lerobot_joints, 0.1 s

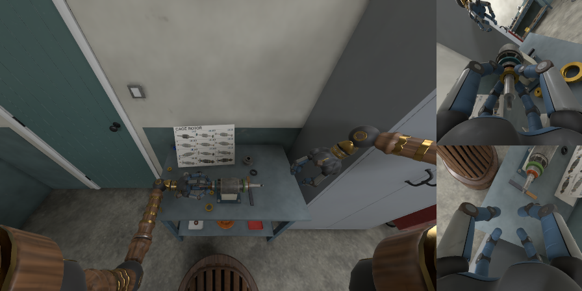R joints 88 99 -108 120 114 -59 35, 494 -400 287, 0 43 -90, 96 -24 -11, 58, tips 0 -39 179, 38 0 179, 0 39 179, -39 0 179. L joints 87 11 -87 85 102 -91 -17, 537 58 115, 0 -100 0, -98 0 -21, 36, tips 0 28 178, 28 0 177, 0 -27 177, -28 0 178. Torso joints 470. Base. Head 0 46. Camera 115 -3 895, 69 0 -72, 0 -100 0
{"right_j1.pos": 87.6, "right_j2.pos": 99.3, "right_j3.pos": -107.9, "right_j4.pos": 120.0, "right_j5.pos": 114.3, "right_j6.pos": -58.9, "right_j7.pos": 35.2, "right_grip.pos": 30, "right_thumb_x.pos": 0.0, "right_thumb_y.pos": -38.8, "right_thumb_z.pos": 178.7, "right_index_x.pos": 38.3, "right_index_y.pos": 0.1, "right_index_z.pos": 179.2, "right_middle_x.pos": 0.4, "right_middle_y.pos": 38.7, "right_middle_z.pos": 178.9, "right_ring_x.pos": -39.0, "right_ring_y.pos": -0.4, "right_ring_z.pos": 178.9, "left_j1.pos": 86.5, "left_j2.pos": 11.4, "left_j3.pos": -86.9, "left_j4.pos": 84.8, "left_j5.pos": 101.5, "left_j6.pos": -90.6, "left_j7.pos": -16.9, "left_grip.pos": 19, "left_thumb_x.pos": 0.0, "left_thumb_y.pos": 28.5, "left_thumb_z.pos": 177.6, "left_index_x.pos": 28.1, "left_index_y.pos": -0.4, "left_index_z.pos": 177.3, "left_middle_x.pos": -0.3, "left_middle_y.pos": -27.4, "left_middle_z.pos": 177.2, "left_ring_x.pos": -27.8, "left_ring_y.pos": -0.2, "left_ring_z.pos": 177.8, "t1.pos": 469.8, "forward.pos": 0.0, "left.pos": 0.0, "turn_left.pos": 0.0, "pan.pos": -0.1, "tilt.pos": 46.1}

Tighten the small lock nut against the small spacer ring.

{"right_j1.pos": 87.6, "right_j2.pos": 99.2, "right_j3.pos": -107.9, "right_j4.pos": 120.0, "right_j5.pos": 114.4, "right_j6.pos": -58.9, "right_j7.pos": 35.2, "right_grip.pos": 29, "right_thumb_x.pos": 0.0, "right_thumb_y.pos": -38.8, "right_thumb_z.pos": 178.6, "right_index_x.pos": 38.4, "right_index_y.pos": 0.1, "right_index_z.pos": 179.2, "right_middle_x.pos": 0.4, "right_middle_y.pos": 38.9, "right_middle_z.pos": 178.9, "right_ring_x.pos": -39.1, "right_ring_y.pos": -0.4, "right_ring_z.pos": 178.8, "left_j1.pos": 86.6, "left_j2.pos": 10.4, "left_j3.pos": -85.9, "left_j4.pos": 84.8, "left_j5.pos": 100.4, "left_j6.pos": -91.7, "left_j7.pos": -39.9, "left_grip.pos": 11, "left_thumb_x.pos": 0.0, "left_thumb_y.pos": 15.8, "left_thumb_z.pos": 171.6, "left_index_x.pos": 10.0, "left_index_y.pos": 1.4, "left_index_z.pos": 168.2, "left_middle_x.pos": -0.1, "left_middle_y.pos": -9.4, "left_middle_z.pos": 168.2, "left_ring_x.pos": -9.0, "left_ring_y.pos": -0.1, "left_ring_z.pos": 168.0, "t1.pos": 469.8, "forward.pos": -0.1, "left.pos": 0.0, "turn_left.pos": 0.0, "pan.pos": -0.2, "tilt.pos": 46.2}
